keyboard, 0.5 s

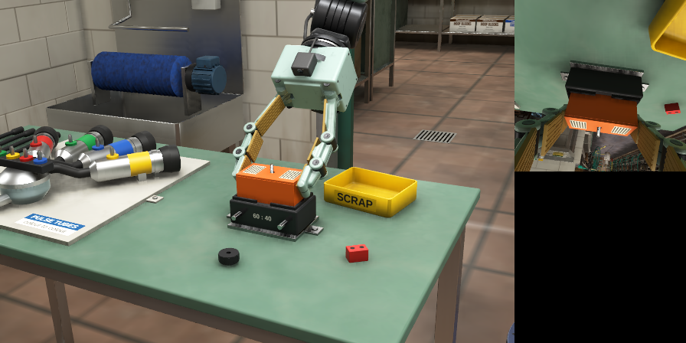R 12 343 902, -39 61 -70, 87 0 -48, 99. Camera 424, -1 35 94, 100 4 0

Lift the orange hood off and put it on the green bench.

> r11 x10
